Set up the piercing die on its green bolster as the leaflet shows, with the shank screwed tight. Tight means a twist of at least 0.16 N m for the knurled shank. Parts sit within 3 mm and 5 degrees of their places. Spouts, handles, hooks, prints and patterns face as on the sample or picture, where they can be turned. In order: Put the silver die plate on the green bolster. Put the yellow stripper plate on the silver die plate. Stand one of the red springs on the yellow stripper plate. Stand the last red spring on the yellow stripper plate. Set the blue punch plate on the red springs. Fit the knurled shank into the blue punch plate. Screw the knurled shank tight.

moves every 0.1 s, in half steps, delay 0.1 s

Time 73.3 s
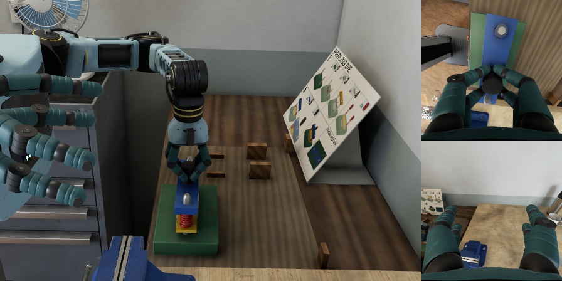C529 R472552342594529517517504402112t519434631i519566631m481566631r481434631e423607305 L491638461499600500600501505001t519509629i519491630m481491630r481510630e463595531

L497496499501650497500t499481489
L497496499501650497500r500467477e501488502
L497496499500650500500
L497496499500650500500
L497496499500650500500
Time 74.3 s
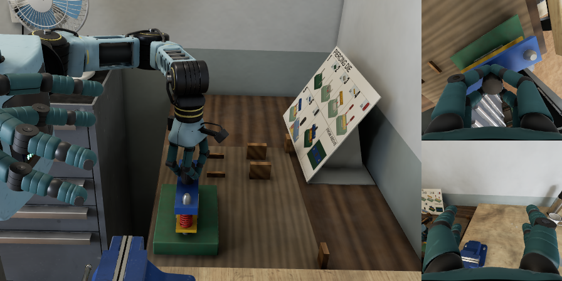C529 R472552342594529517517504401112t519434631i519566631m481566631r481434631e423607305 L492639461499600500441500419000t521505628i519492629m481493630r481509630e464593531

L494496499499650498500e499488503
L494496499500650500500
L494496499500650500500
L494496499500650500500t498484490m500532477r500468478
L493496500500650500500t498490494i500523486m500523485r500476485
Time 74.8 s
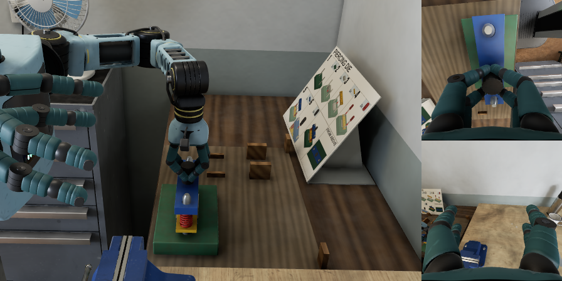C529 R472552342594529517517504401112t519434631i519566631m481566631r481434631e423607305 L492639461500600500402500518000t521505628i519492629m481493630r481509630e464591532

L494496502500634500500t498503500i500505497m500504496r500494496
L494496502500552500500t498513503i500491501m500490501r500508501
L494496502500456500500t498514503i500488502m500488501r500510501
L495496503498386501500t499515504i500488502m500488502r500510502
L497498502498358501500t499508501i500490501m500491500r500509501
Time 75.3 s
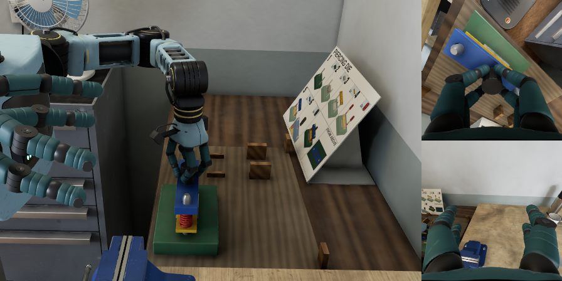C529 R472552342594529517517504402112t519434631i519566631m481566631r481434631e423607305 L492638461500600500431500572011t519514630i519487630m481486630r481514630e464591531

L498500501500352500500t500502500i500497500m500497500r500503500
L500500500500350500500t500498500i500501500m500501500r500499500e502498499
L498500501500350500500t500498500r500498500
L498500501500350500500
L497498502500350500500
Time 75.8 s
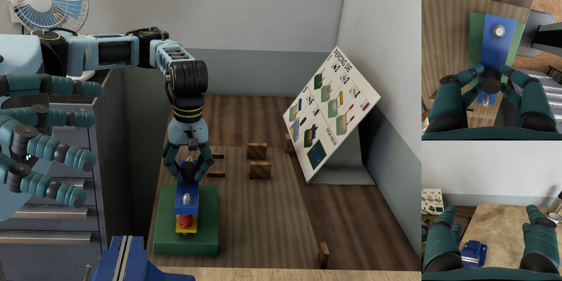C529 R472553342594529517517504402112t519434631i519566631m481566631r481434631e423607305 L491638461500600500404500472023t519520631i519480631m481480631r481520631e464592531

L498498501500350500500
L498500501500350500500
L498500501500350500500
L497500502500352500500
L497498502500352500500
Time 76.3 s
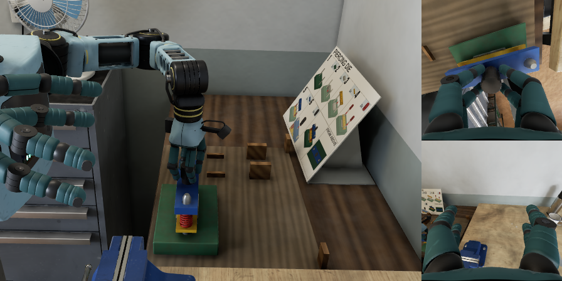C529 R472552342594529517517504402112t519434631i519566631m481566631r481434631e423607305 L491638461499600500483500401022t519519631i519481631m481481631r481519631e464593531

L498498501500350500500
L498500501500350500500e500500500
L498500501500350500500
L498500501500350500500
L498500501500350500500
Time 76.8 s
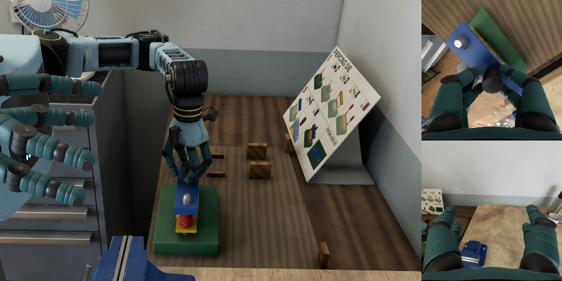C529 R472552342594529517517504402112t519434631i519566631m481566631r481434631e423607305 L491638461500600500581500442022t519519631i519481631m481481631r481519631e464594531

L498500501500350500500t500494500i500505500m500505500r500495500
L498498501500350500500
L498498501500358500500t500494500i500505500m500505500r500495500
L497498502500400500500t500494500i500505500m500505500r500495500
Lt500499500i500505500m500505500r500495500
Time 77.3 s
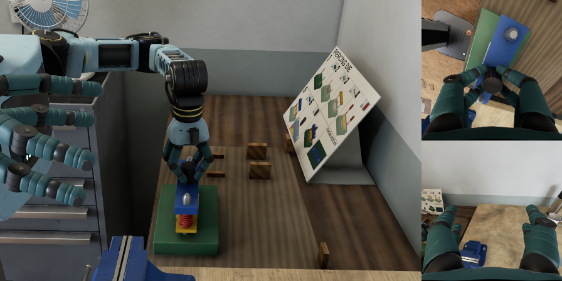C529 R472552342594529517517504402112t519434631i519566631m481566631r481434631e423607305 L492638461500600500588500548013t519515632i519485631m481485631r481515631e464595531

Li500505500m500505500r500500499
L498500501500496500500t500501499i500505500m500501500r500501500
Li500506499
Li500506499
L499500503500526500500t500495498i500508497m500508497r500493498
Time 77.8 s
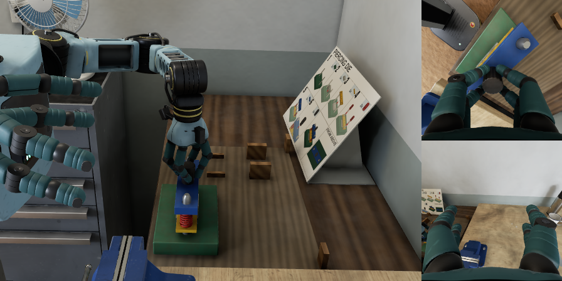C529 R472552342594529517517504402112t519434631i519566631m481566631r481434631e423607305 L491638461500600500575500566009t519515631i519489632m481488632r481514631e464595531

L499500503500574500500t500485494i500522489m500522489r500479490
L499500503500618500500t500477488i500533477m500533479r500467480
L498500501500640500500t500476486i500537472m500535475r500464475e501488502
L498498501500648500500t499478487i500535474r500466477
L498498501499650498500t498482490m500532477
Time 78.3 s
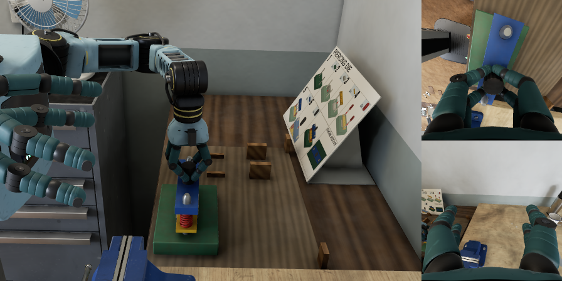C529 R472552342594529517517504402112t519434631i519566631m481566631r481434631e423607305 L491639461500600500599500516000t520506628i519494630m481493630r481511630e464595531

L498496501499650498500t498483490
L497496499501650497500
L499496498502650499500
L499496498502650499500
L498496497500650500500
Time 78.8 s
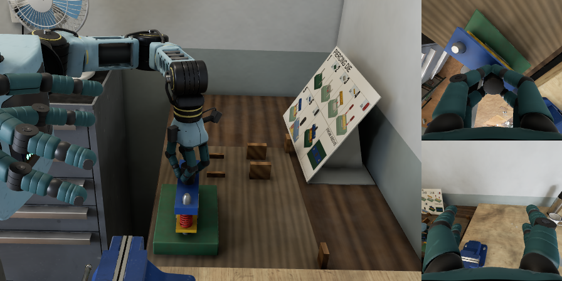C529 R472552342594529517517504402112t519434631i519566631m481566631r481434631e423607305 L491639461500600500557500418000t520505628i519494630m481493630r481511630e463593531

L496496498499650498500
L495496496499650498500
L495496496499650498500
L495496496499650498500e502490499
L493498497500652500500
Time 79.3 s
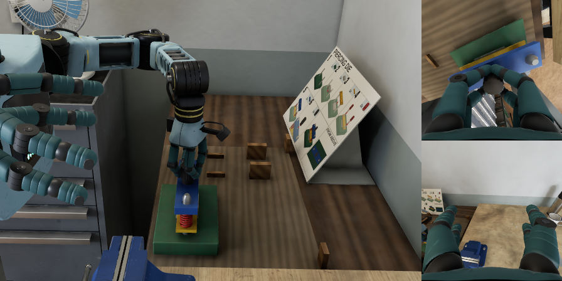C529 R472552342594529517517504401112t519434631i519566631m481566631r481434631e423607305 L492639461500600500451500413000t520505628i519493630m481493630r481511630e463593531

L493496497500652500500
L492498498500650500500
L493498500500650500500
L492496498500652500500
L490496499500652500500t497486491i500536474m500528478r500466477
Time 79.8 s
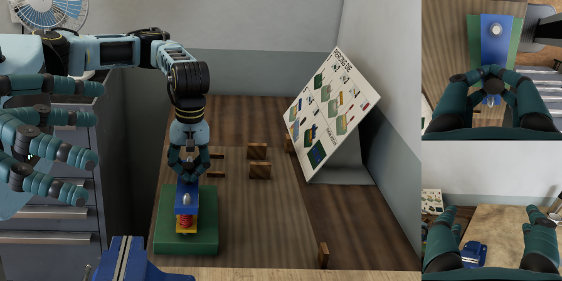C529 R472553342594529517517504401112t519434631i519566631m481566631r481434631e423607305 L492639461500600500400500506000t521502626i519493630m481498628r481510630e464592531

L490494499500654500500
L488492501498628501500t496490494i500540472m500523481r500463475
L489492502498582501500
L491490501m500519484r500459473
Lt495490493i500543470
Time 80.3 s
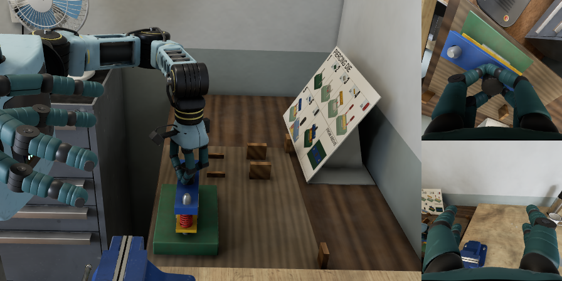C529 R472552342594529517517504402112t519434631i519566631m481566631r481434631e423607305 L492640461500600500446500584000t523496624i519489632m481508624r481514632e464592532

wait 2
L491494501t496490493i500541472r500459473
Lt496498498i500532481m500508493r500468482
Lt497516504i500506495m500484504r500492495
L493492500t497528506i500486499m500467507r500511499
L493490500t496532507i500483499m500465507r500513499
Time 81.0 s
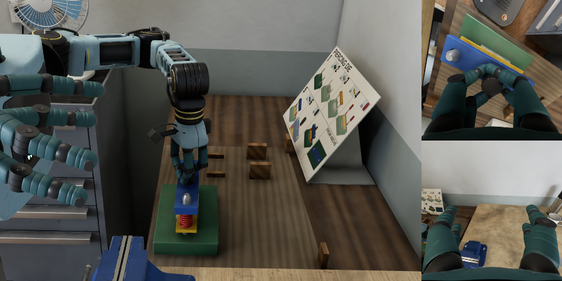C529 R472553342594529517517504402112t519434631i519566631m481566631r481434631e423607305 L492640461500600500450500587000t523497625i519487632m481507624r481516632e463592532

L493484497t496534506i500483499m500458507
L494480494t497520501i500489499m500462502r500507500
L498470497t499505500i500497500m500479500
L499444503t500497500i500501500m500498500
L499420503m500508501e506462498
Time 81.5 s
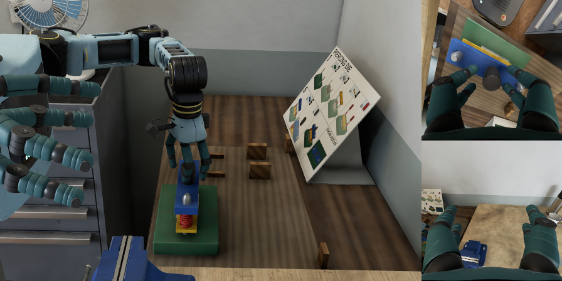C529 R472553342594529517517504402112t519434631i519566631m481566631r481434631e423607305 L491635460500600500452500588046t518532631i519470631m481462630r481528631e464590531

L497402502m500510501
L496400501
L497418502m500503500
L498442501
L499468503
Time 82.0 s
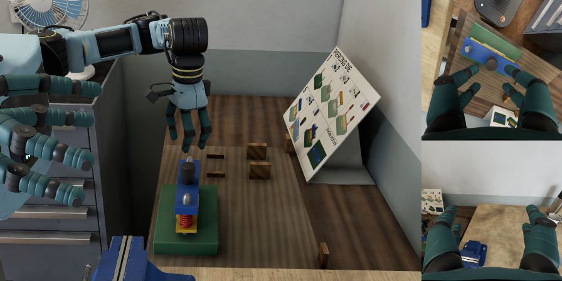C529 R472552342594529517517504401112t519434631i519566631m481566631r481434631e423607305 L491616461500600500453500588041t519528631i519471631m481471631r481528631e465582530

hold
hold
hold
hold
hold
